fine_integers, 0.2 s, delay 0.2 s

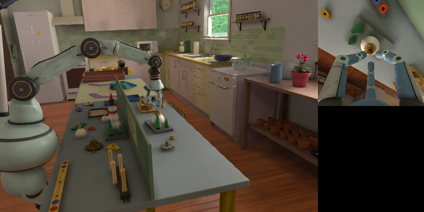R 562 -327 149, -1 0 -100, 37 93 0, 25, tips 0 -20 147, 19 10 146, -17 10 146. Base. Camera -411 -1267 554, 69 66 -30, 68 -74 -5
56188,-32683,14879,-5955,-30791,32,2478,0,-2032,14682,1862,1025,14635,-1700,973,14589,0,0,0

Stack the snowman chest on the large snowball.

51959,-29633,22180,-8998,-29871,433,5947,0,-4158,14684,3598,2088,14676,-3584,2067,14670,-2,20,0
